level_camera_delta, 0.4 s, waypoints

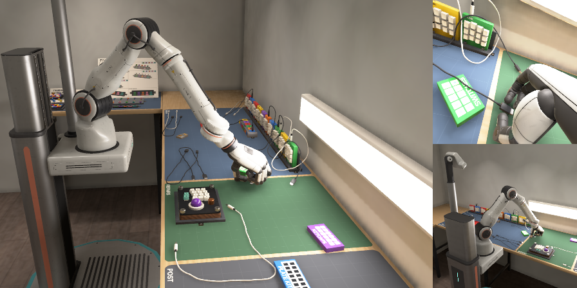R 138 661 1351, 3 97 23, 100 -1 -9, 13, tips 25 43 154, 24 91 157, 9 62 105, -14 57 93, -31 56 84. Base. Camera 659, 0 35 94, 100 -1 0

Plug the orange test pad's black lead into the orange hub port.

R500501500500500500491t500507500i501494500m500500500r500501500l500500500 B500500500
